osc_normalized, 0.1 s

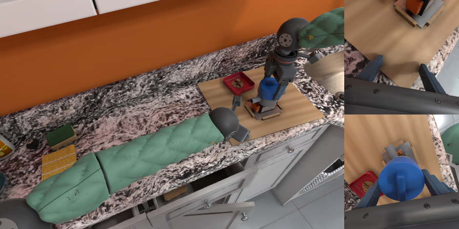R 473 -641 1034, 0 -1 -100, -75 66 -1, 83. L 491 -468 937, 0 -58 -81, -100 -1 0, 79. Camera 331 -14 1584, 46 -43 -77, -73 -68 -6

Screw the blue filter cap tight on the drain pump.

[0.000, 0.000, 0.000, 0.000, 0.001, -0.171, -0.72, 0.000, 0.000, 0.000, 0.000, 0.000, 0.000, -0.40]
